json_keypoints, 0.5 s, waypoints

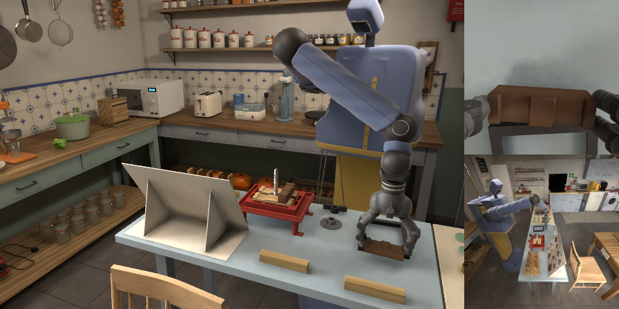R 673 264 908, 0 1 -100, 13 -99 -1, 103, tips 0 -63 177, 15 63 178, -15 63 178. Base. Camera 1665 418 1520, -76 -55 -33, -58 81 -3
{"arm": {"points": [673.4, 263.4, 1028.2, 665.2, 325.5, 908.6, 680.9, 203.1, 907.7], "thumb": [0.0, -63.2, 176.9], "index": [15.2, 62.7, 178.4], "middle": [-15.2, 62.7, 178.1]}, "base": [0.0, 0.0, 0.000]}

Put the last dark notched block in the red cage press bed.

{"arm": {"points": [660.4, 145.6, 1098.9, 663.6, 200.6, 979.2, 656.0, 92.0, 978.6], "thumb": [0.0, -37.9, 175.8], "index": [15.2, 43.2, 178.4], "middle": [-15.2, 42.2, 178.1]}, "base": [0.0, 0.1, 0.000]}
